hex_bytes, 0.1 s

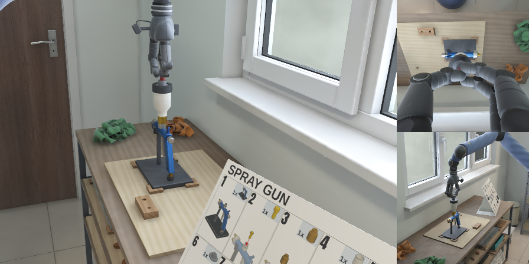R -100 276 1198, 0 100 0, -31 0 95, 0, tips 0 -6 155, 15 5 158, -15 5 158. Camera 603, 1 35 94, 100 -3 0

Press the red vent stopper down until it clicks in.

7FE7FF827800800800FF78008527C28007BD7CF8007BD7CF
